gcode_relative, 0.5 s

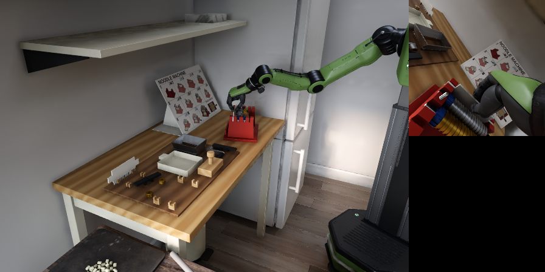R 580 -574 949, -9 -25 -96, 71 -70 11, 3, tips 15 36 124, 23 55 125, 8 54 126, -10 43 56. Base. Camera 1563 525 1467, -54 -74 -41, -81 59 0

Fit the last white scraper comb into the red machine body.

G91 G1 X0.3 Y0.0 Z0.0 A0.0 B0.0 C0.0 S14.5
M100 (thumb) -0.1 -2.8 0.1
M100 (index) -0.1 4.8 -0.1
M100 (middle) -0.5 6.3 -0.6
M100 (ring) 0.0 -1.2 8.2
